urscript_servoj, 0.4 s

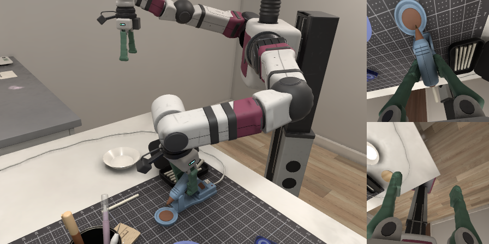R joints 103 0 20 -158 115 -152, 526 50 263, 0 0 -100, 0 -100 0, 100. L joints -11 88 78 -81 93 -151, 271 492 64, -18 -20 -96, 71 -71 2, 22. Torso joints 737. Camera 235 1036 507, 8 -89 -45, -99 -10 3
servoj([1.7951, -0.0043, 0.3494, -2.7495, 2.0120, -2.6512]) # right
rq_move(0) # right
servoj([-0.1855, 1.5285, 1.3652, -1.4217, 1.6185, -2.6311]) # left
rq_move(200) # left
set_torso([0.737])

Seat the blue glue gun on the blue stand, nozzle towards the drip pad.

servoj([1.8073, -0.0051, 0.3221, -2.7487, 1.9976, -2.6560]) # right
servoj([-0.1679, 1.5024, 1.3528, -1.4514, 1.6307, -2.6361]) # left
rq_move(236) # left
